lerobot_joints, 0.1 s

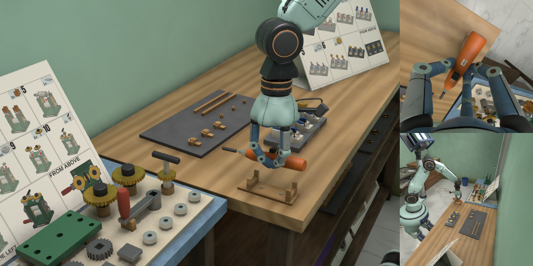R joints -41 22 108 -3 41 -43, 322 328 75, -4 8 -100, 8 99 7, 13, tips 0 -31 146, 6 4 143, -4 4 145. Torso joints 225. Base. Camera -14 1125 584, 48 -75 -46, -85 -53 -2
{"j1.pos": -41.4, "j2.pos": 22.2, "j3.pos": 108.0, "j4.pos": -2.6, "j5.pos": 41.1, "j6.pos": -42.8, "grip.pos": 9, "thumb_x.pos": 0.0, "thumb_y.pos": -30.6, "thumb_z.pos": 145.6, "index_x.pos": 5.7, "index_y.pos": 3.9, "index_z.pos": 143.2, "middle_x.pos": -4.0, "middle_y.pos": 3.8, "middle_z.pos": 144.7, "t1.pos": 225.5, "forward.pos": 0.0, "left.pos": 0.0, "turn_left.pos": 0.0}

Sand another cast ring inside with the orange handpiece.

{"j1.pos": -30.1, "j2.pos": 16.1, "j3.pos": 112.9, "j4.pos": 17.6, "j5.pos": 43.0, "j6.pos": -58.9, "grip.pos": 19, "thumb_x.pos": 0.0, "thumb_y.pos": 2.0, "thumb_z.pos": 129.2, "index_x.pos": -24.8, "index_y.pos": -14.9, "index_z.pos": 113.4, "middle_x.pos": 28.8, "middle_y.pos": -16.4, "middle_z.pos": 110.0, "t1.pos": 225.5, "forward.pos": 0.0, "left.pos": 0.0, "turn_left.pos": 0.0}
